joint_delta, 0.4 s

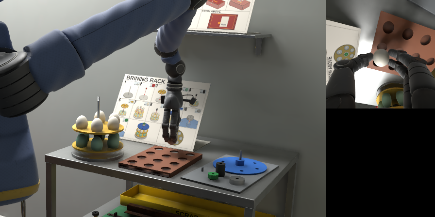R joints 119 5 -126 92 -56 28 -45, 792 84 884, 0 0 -100, -76 -65 -1, 37, tips 0 -31 177, 15 29 178, -15 30 178. Torso joints 563. Base. Camera -305 -1405 1358, 56 80 -20, 82 -57 4

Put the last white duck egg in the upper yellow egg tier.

R527474568500448528683485t500506498i500496499m500495499 B500500500
